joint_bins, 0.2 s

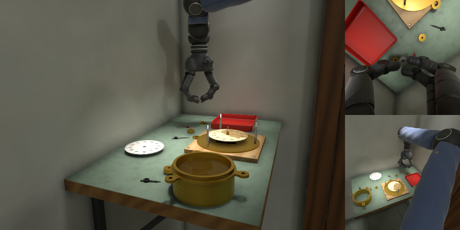R joints 120 9 -124 72 -73 38 58, 914 -31 98, -2 1 -100, -1 100 1, 7, tips 0 -17 158, 15 18 161, -15 7 159. Torso joints 450. Base. Camera 41 374 279, 92 -31 -23, -33 -94 -3

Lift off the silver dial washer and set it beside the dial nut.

118 113 116 90 125 140 105 0 128 128 128 128 128 128 128 128 128 128 128 128 128
